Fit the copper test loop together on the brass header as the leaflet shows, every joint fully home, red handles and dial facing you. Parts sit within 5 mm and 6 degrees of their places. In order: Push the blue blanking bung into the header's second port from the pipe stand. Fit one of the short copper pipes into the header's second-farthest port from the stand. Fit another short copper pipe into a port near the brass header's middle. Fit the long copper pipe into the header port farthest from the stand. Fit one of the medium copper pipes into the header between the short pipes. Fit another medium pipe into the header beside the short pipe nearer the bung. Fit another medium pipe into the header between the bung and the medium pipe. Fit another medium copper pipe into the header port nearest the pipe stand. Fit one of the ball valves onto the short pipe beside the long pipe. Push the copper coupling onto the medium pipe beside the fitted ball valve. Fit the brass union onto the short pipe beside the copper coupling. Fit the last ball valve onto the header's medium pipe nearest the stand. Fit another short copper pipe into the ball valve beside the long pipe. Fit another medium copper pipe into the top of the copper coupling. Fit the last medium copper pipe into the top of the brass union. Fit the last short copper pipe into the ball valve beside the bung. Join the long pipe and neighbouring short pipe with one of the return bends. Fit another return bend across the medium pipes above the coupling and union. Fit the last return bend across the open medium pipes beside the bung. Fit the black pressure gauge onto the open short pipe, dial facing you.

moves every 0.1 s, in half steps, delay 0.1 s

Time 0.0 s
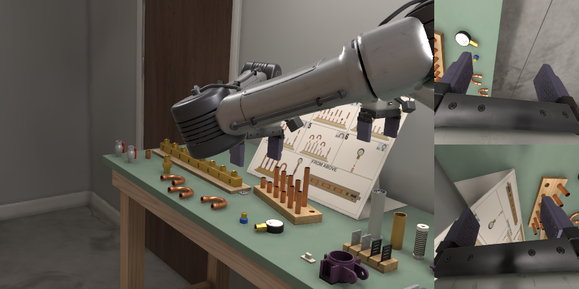C515 R609588608500600500417500444094e676572572 L525591550500600500417500444094e498551473

hold
R500496500 L500496500
R500488500e500488500 L500488500e500488500
R500476500e500474500 L500476500e500476500
R500466500e500464500 L498466501e500464500
R500458500e500460500 L500458500e500458500
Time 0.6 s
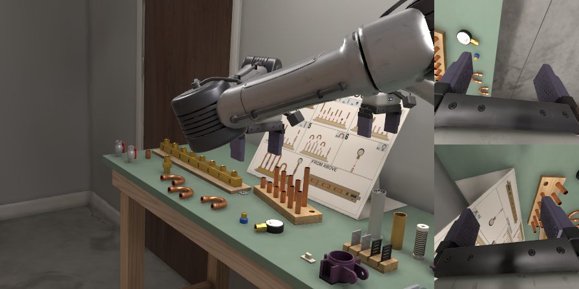C515 R609583608500600500417500444094e676567572 L525585550500600500417500444094e498546473

R500448500e499456503 L500448500e498454501
R500452500e499458503 L500452500e498458501
R501458502e500460500 L500460500e500462500
R500462500e499460498 L500462500e500460500
R500460500e500458500 L500460500e500458500
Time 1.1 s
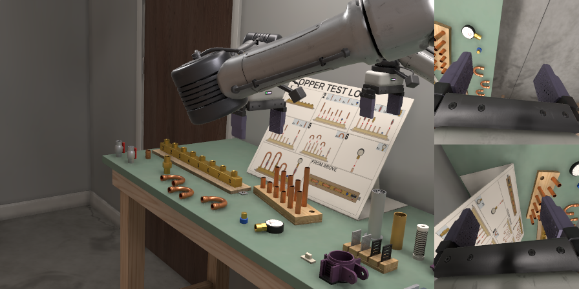C515 R609571608500600500417500444094e676555573 L525573550500600500417500444094e498535473

R500460500e500458500 L500458500e500458500
R500458500e500458500 L500458500e500460500
R500458500e500460500 L500458500e500460500
R500462500e500462500 L500462500e500462500
R500462500e500462500 L500462500e500462500
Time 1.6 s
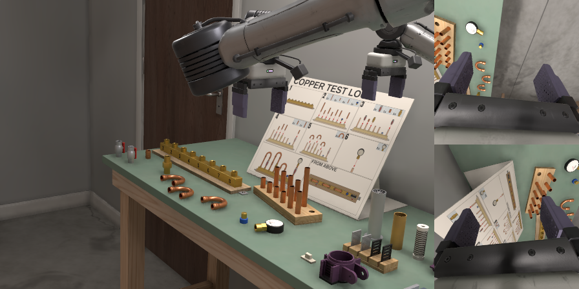C515 R609559608500600500417500444094e676544573 L525561550500600500417500444094e498523473

R500462500e500462500 L500464500e500462500
R500464500e500462500 L500464500e500462500
R500464500e500462500 L500462500e500462500
R500462500e500462500 L500462500e500462500
R500462500e500462500 L500462500e500462500
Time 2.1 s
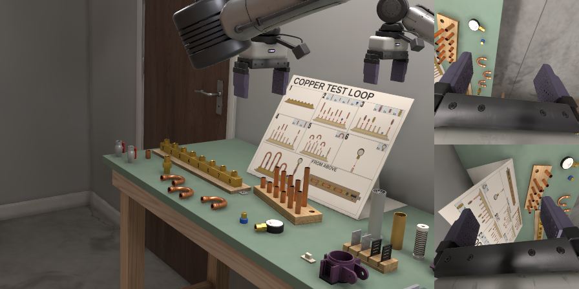C515 R609549608500600500417500444094e676533573 L525551550500600500417500444094e498513473

R500466500e501462497 L500466500e502462499
R500474500e502464496 L500474500e502466499
R500486500e501478497 L500486500e502480499
hold
hold
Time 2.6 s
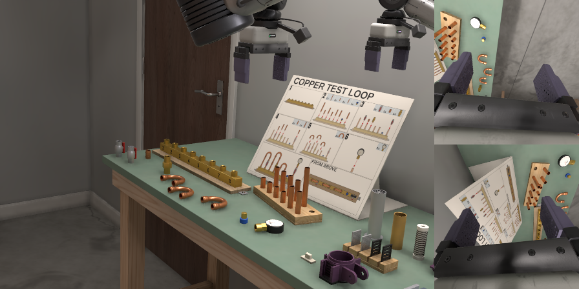C515 R609543608500600500417500444094e676526572 L525546550500600500417500444094e498506473

hold
hold
R500498500
R500500500
R499506494
R496520486499498498500
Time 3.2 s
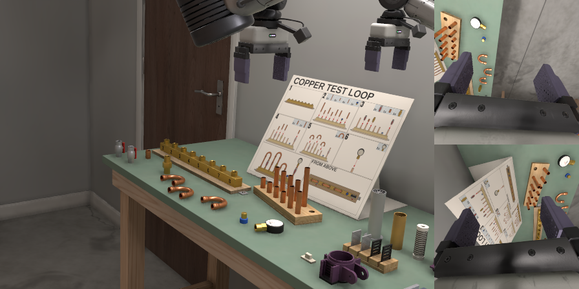C515 R609544607500600500417500444094e676527572 L525545550500600500417500444094e498506473

R494536474501498497500e497526479
R491552461501496497500e494538466
R487566447501496497500e496544458
R488574437501496497500e499550447
R489580423501494497500e499556436
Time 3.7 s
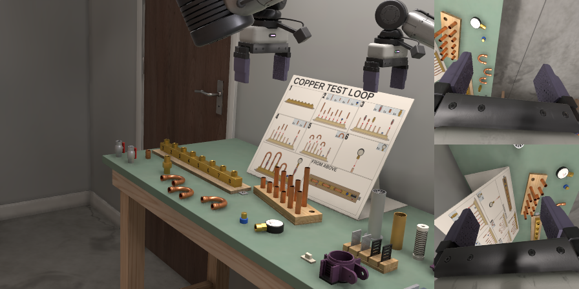C515 R606559596503600501419502441094e675537562 L525545550500600500417500444094e498506473

R491584410501494497500e502560425
R492586400501494497500e504560414
R495584389500494500500e507558403
R497578381e511554393
R501570376501498502500e512548388
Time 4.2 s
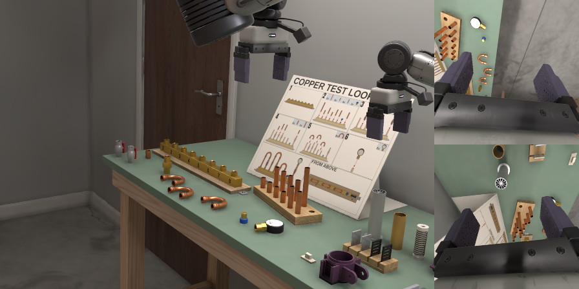C515 R604582567504600501422504437094e677553537 L525545550500600500417500444094e498506473

R504560374499498503500e516540381
R509548374e515530377
R510538376499502503500e515520377
R509528383e516512379
R513518392499504503500e516504386
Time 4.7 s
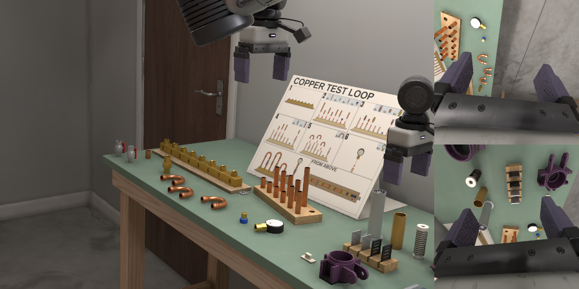C515 R606594533501600501422502437094e681560504 L525545550500600500417500444094e498506473

R514508403499506503500e516496393
R514502415498506501500e513490401
R513500427498506501500e509486413
R513496439500506500500e509484425
R513494451500504500500e508484439
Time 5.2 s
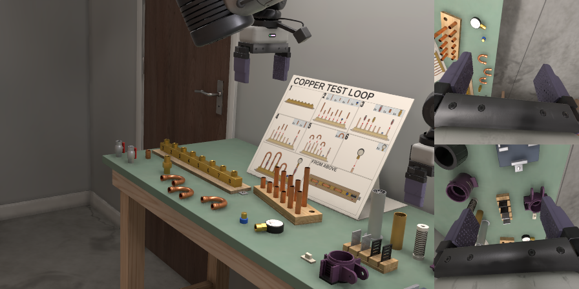C515 R610595511500600500419500442094e685558478 L525545550500600500417500444094e498506473

R509494464500504500500e506486455
R505496476e503490470 L500500500
R502498487500502500500e500496484
hold
hold
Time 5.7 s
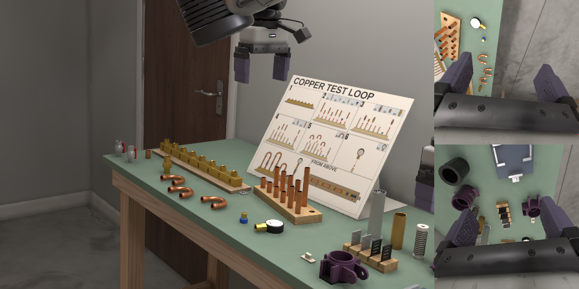C515 R611594505500600500417500444094e686555471 L525545550500600500417500444094e498506473

L501500497
R500500500 L509508480
L520518463
L531528439
L540534423
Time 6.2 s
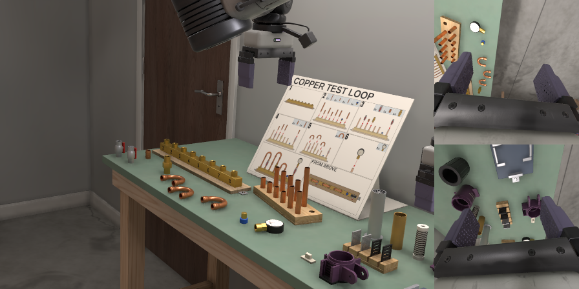C515 R611594505500600500417500444094e686555471 L529549542500600500417500444094e497509467

L544538413
L544538413
L544538413e495520440
L543540412e496516442
L543540412
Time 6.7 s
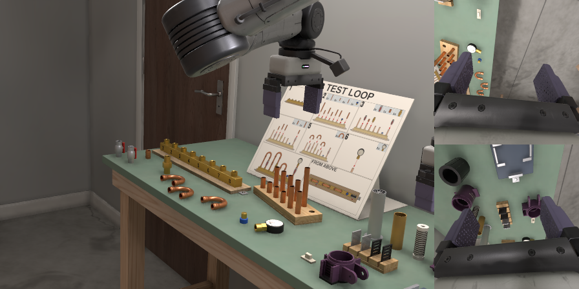C515 R611594505500600500417500444094e686555471 L541559518500600500417500444094e495516450

L544538413
L544538413
L544538413
L544538413
L544538413
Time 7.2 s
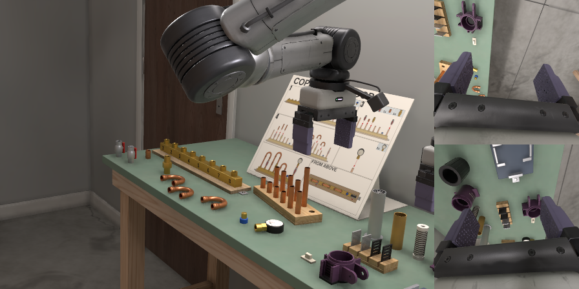C515 R611594505500600500417500444094e686555471 L553570494500600500417500444094e497522434

L544538413
L544538413e515512447
L544538413e515510447
L543538412e518512445
L544538413e521514446
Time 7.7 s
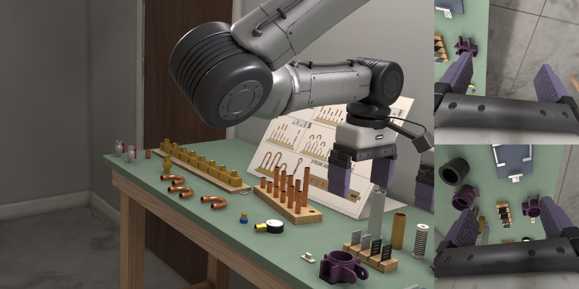C515 R611594505500600500417500444094e686555471 L565581470500600500417500444094e502526419

L544536413e524512446
L544536413e524508446
L542538414e526508450
L539536421e525506455
L534530431e521504462
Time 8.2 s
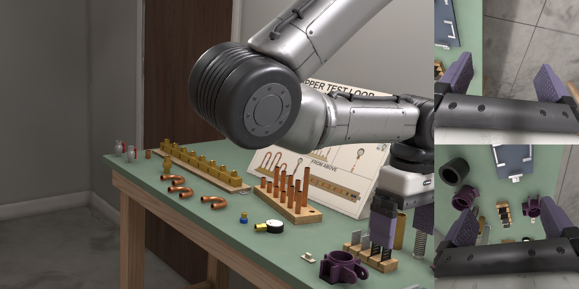C515 R612594505500600500417500444094e686555471 L577591447500600500417500444094e509528405

L526520450e516504472
L516514467e511502484
L507508484
hold
hold
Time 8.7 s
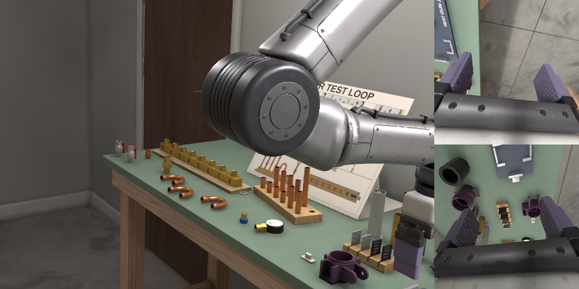C515 R611594505500600500417500444094e686555471 L581594438500600500417500444094e511529400

hold
B501500498
B504500494
B508500488
B512500480
B516500473
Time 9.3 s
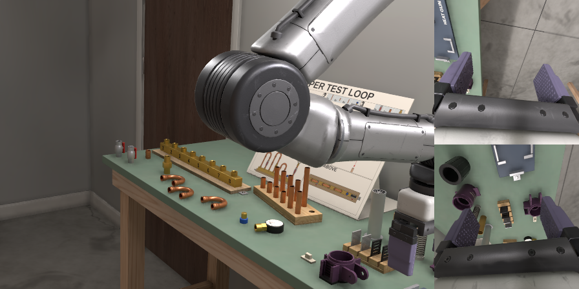C515 R611594508500600500415500447094e684555471 L579594443500600500415500447094e507529407

B521501467
B525502461
B530502455
B534504450
B539506444
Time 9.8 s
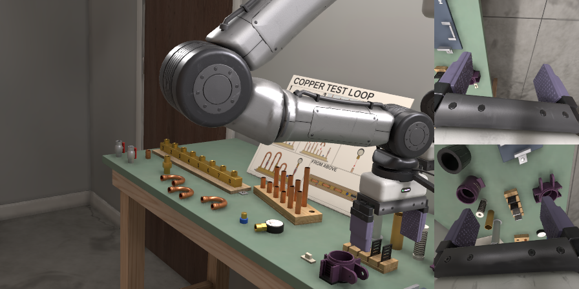C515 R611594522500600500408500461094e677555474 L568594463500600500408500461094e492529439

B543508439
B547512435
B550515431
B554518428
B556523424
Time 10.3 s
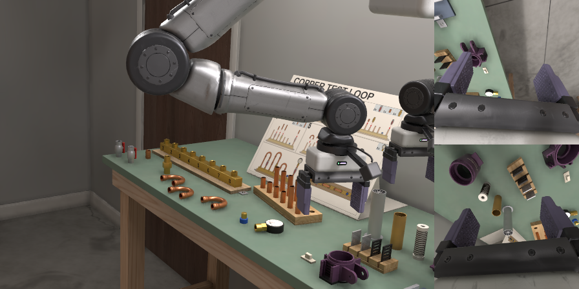C515 R608594545500600500401500485094e660555482 L552594498500600500401500485094e472529494

B557528422
B558532420
B558537418
B556542417
B554545416
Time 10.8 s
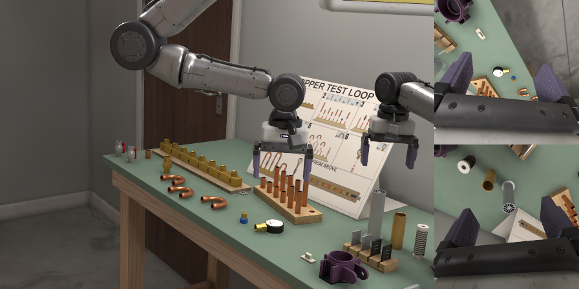C515 R602594571500600500401500516094e632555496 L534594545500600500401500516094e457529565

B551548417
B547551418
B542552419
B538553420
B533552423
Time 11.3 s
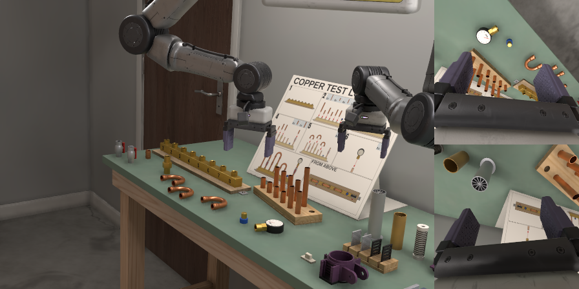C515 R593594594500600500411500546094e599555513 L521594590500600500411500546094e454529633

B527551427
B522550430
B519547433
B515543438
B511540443
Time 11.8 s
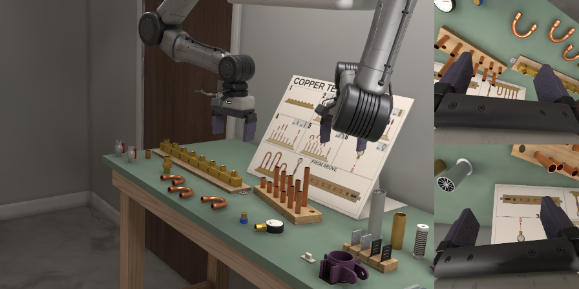C515 R585594609500600500427500568094e569555529 L514594624500600500427500568094e461529683

B508535448
B506531453
B504527459
B503523465
B502518471
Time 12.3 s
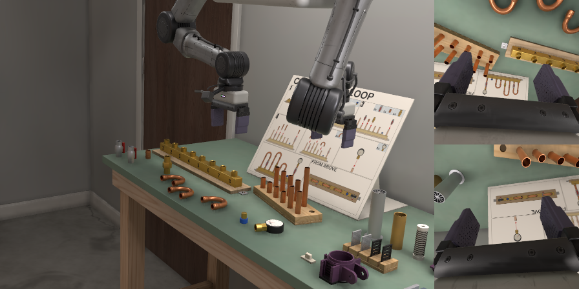C515 R580594615500600500439500580094e550555539 L512594642500600500439500579094e470529710

B500514477
B500509484
B500505492
hold
hold
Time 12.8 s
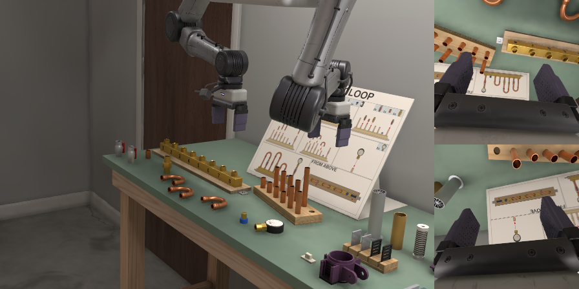C515 R578594616500600500444500583094e544555542 L512594647500600500443500583094e473529716

hold
hold
hold
E500505
E500526
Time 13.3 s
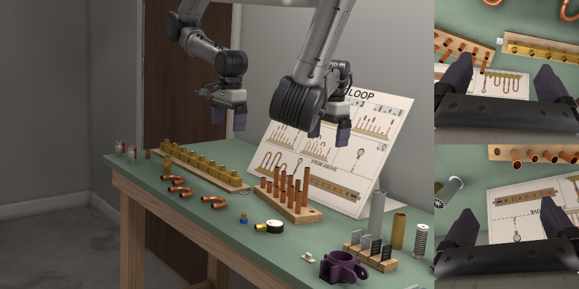C515 R578594616500600500443500582094e544555542 L512594647500600500443500582094e473529716

E500554
E500575
E500578
E500558
hold
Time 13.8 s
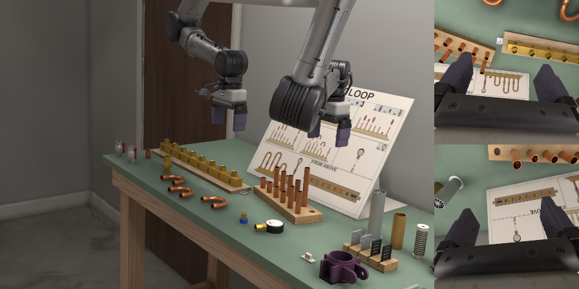C515 R578594616500600500443500582094e544555542 L512594647500600500443500582094e473529716

hold
hold
hold
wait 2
R483510494500500500460
R464524486500500500460
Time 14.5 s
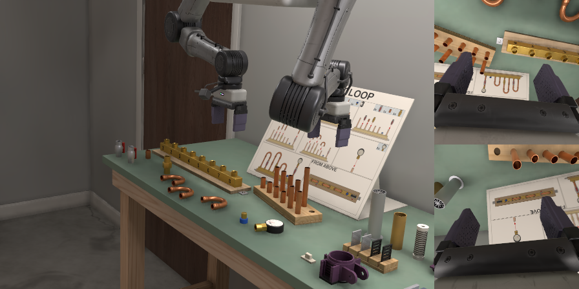C515 R578594616500600500444500583094e543555541 L512594647500600500443500582094e473529716

R443538478500500500460
R429548474
R421552472
R420552471500500500460
R421550472500500500460
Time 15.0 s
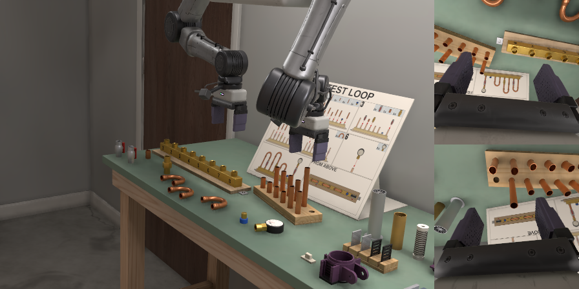C515 R560606610500600500444500583071e534549532 L512594647500600500443500582094e473529716

R421552472500500500463
R420552471
R420550471
R421552472501500502500e483486487
R425554475e487490494
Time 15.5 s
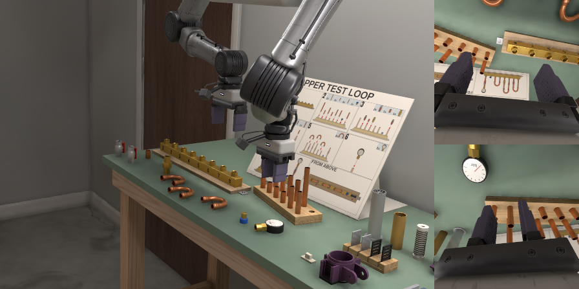C515 R538621602500600500444500583029e527543527 L512594647500600500443500582094e473529716

R435552476
R445548481
R468540489
R488528495
R499516498
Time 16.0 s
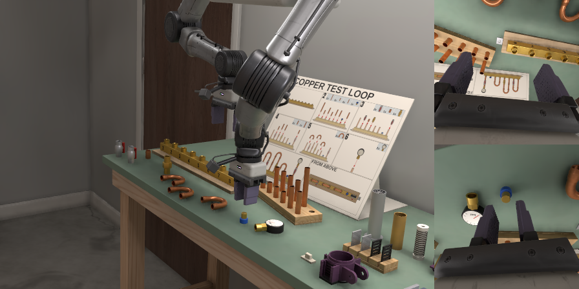C515 R524634597500600500444500583029e525543529 L512594647500600500443500582094e473529716

hold
hold
hold
R499518498
R501534497
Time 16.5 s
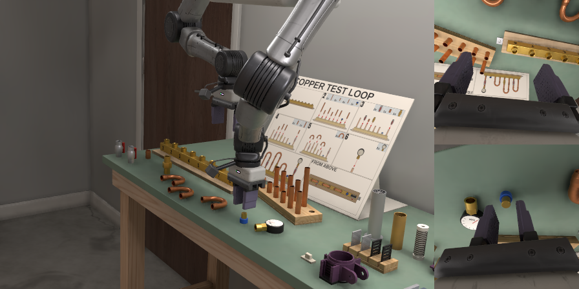C515 R524637597500600500444500583029e525543530 L512594647500600500443500582094e473529716

R503534501
R501528502
R498516501
hold
hold
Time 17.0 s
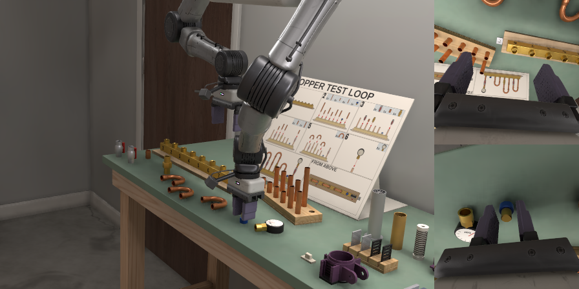C515 R524643597500600500444500583029e527545533 L512594647500600500443500582094e473529716

R500500500500500500471
hold
hold
hold
hold
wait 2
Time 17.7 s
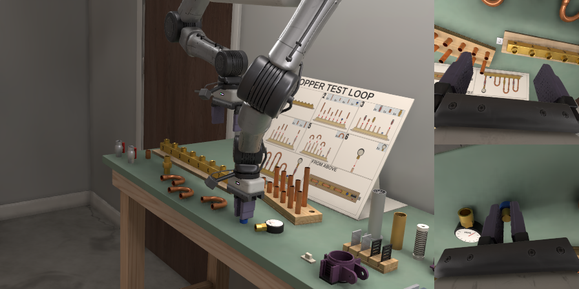C515 R524643597500600500444500583013e527545533 L512594647500600500443500582094e473529716

hold
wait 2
R503480501503500501500
R509458504508500505500 L503500498497500499460
R518444510524500516500e523492445 L518498487488500491460
R528438520540500528500e553498425 L535494477475500482460
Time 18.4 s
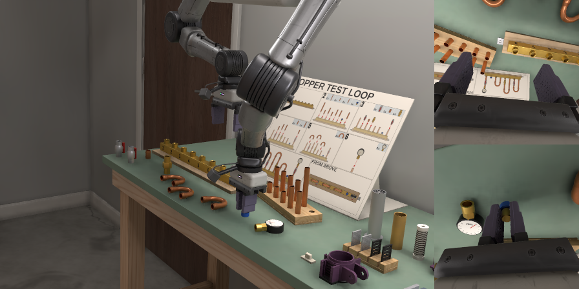C515 R526635598494599508444490582013e528544526 L513594646503600496443505582088e474528717

R535434524550500533500e578502419 L546492468461500474460
R536432525554500536500 L549492464453500467461
R535432528555500537500 L547490465448500463500
R537432527555500537500 L548486467445500463500
R537434523554500536500 L545486471447500466500
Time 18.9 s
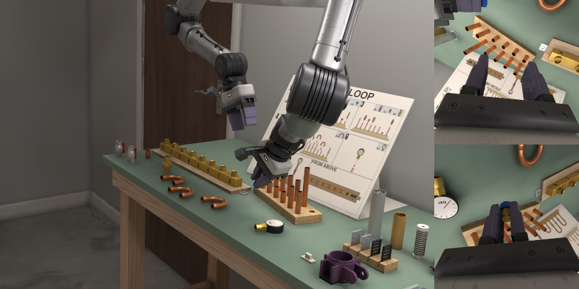C515 R535616605464577552456437564013e555545507 L526591636531584455453554569043e471522721

R536436521551500535500 L543486470450500467500
R530450515539500526500 L533488478463500473500
R521470508524500516500 L521492488476500484500
R510480506517500513500 L511496491484500489500
R512482505515500510500 L511496491485500490500
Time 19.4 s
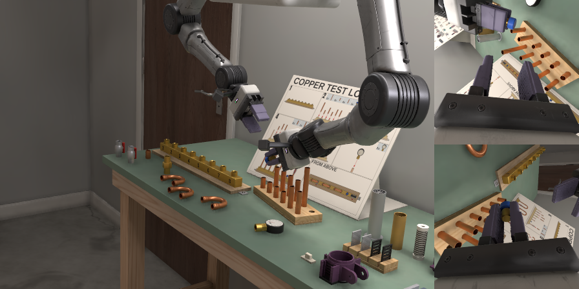C515 R541605609450548573473412540013e586545506 L534589631546558433467581548040e472522721

R514482504515500510500e562496515 L513496490485500490500
R512482505513500511500e535496507 L513496490486500492500
R509482504512500509500e508498498 L509496492486500492500
R514476508516498511500e473498486 L516496491483500487500
R523456515532500523500e436500478 L527492482469500479500
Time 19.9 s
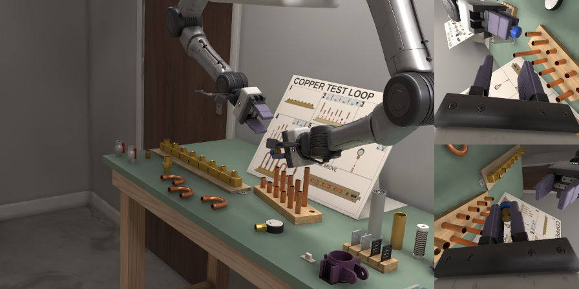C515 R545599610446533578482406527013e593544507 L538588629551543426476590536040e474525720

R532440516543502530500e428504484 L536488474457500470500
R539442514538502524500e456504496 L542492473453500467500e524550462
R539456514525500515500 L543498475458500472500
R527482510512500509500 L531508482475500482500
R513504506 L516516491491500493500
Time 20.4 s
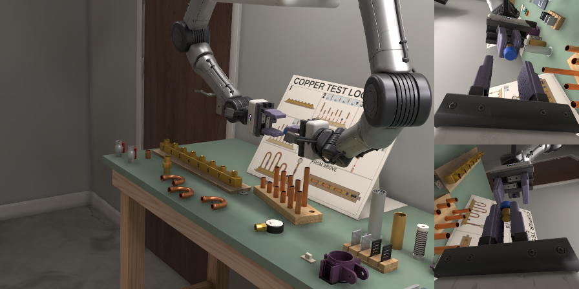C515 R554587613443500582500400500013e583545506 L548587622556501417500600501040e481537711

L504512495
L502504499
R500502500
hold
L500500500
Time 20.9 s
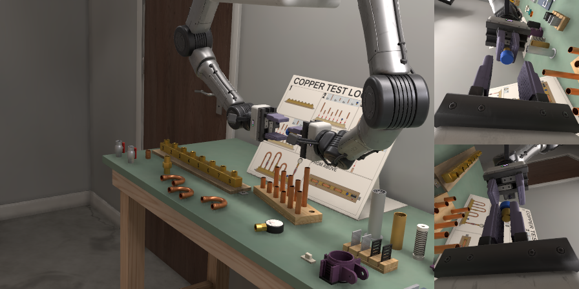C515 R554588614443500582501400500013e583546506 L548588622556500417500600500040e482538710

L507500491
L512500481
L516500476
L517500478
L514500480
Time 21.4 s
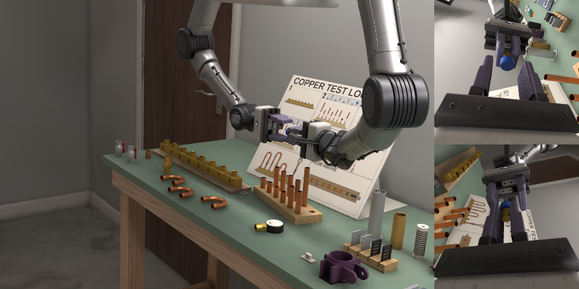C515 R554588614443500582500400500013e583546506 L552588617556500417500600500040e485541707

L511498484
hold
hold
L500500500
L500500500500500500460
